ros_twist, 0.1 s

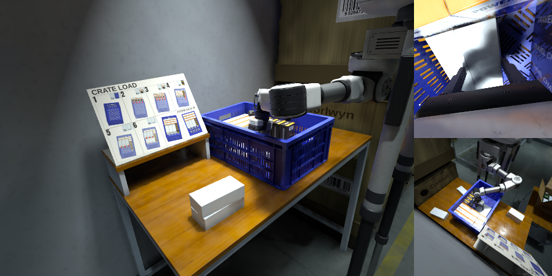R 581 164 885, 0 23 -97, -1 -97 -23, 80. Base. Camera -34 890 1327, 75 -54 -39, -61 -79 -9

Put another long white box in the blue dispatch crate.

twist: {linear: {x: -0.002, y: 0.067, z: 0.000}, angular: {x: 0.00, y: 0.00, z: 0.00}}
gripper: {position: 0.080}
cmd_vel: {linear: {x: 0.000, y: 0.000}, angular: {z: 0.00}}
